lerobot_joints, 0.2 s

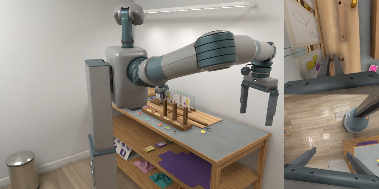R joints -13 110 15 117 -73 83 -150, 444 -498 399, 0 -1 -100, 0 100 -1, 128. L joints 35 60 -37 52 69 -65 91, 579 749 38, 20 7 -98, -92 -32 -21, 17. Torso joints 836. Base. Camera -255 -1205 774, 29 91 -30, 95 -31 -2
{"right_j1.pos": -13.2, "right_j2.pos": 109.6, "right_j3.pos": 15.4, "right_j4.pos": 116.7, "right_j5.pos": -72.6, "right_j6.pos": 82.7, "right_j7.pos": -149.6, "right_grip.pos": 100, "left_j1.pos": 35.5, "left_j2.pos": 60.1, "left_j3.pos": -37.0, "left_j4.pos": 51.6, "left_j5.pos": 69.3, "left_j6.pos": -65.0, "left_j7.pos": 90.9, "left_grip.pos": 13, "t1.pos": 835.9, "forward.pos": 0.0, "left.pos": 0.0, "turn_left.pos": 0.0}

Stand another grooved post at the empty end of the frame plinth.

{"right_j1.pos": -13.1, "right_j2.pos": 109.5, "right_j3.pos": 15.3, "right_j4.pos": 116.7, "right_j5.pos": -72.7, "right_j6.pos": 82.8, "right_j7.pos": -149.6, "right_grip.pos": 100, "left_j1.pos": 36.2, "left_j2.pos": 58.2, "left_j3.pos": -37.1, "left_j4.pos": 48.3, "left_j5.pos": 68.7, "left_j6.pos": -63.8, "left_j7.pos": 89.1, "left_grip.pos": 13, "t1.pos": 836.0, "forward.pos": 0.0, "left.pos": 0.0, "turn_left.pos": 0.0}
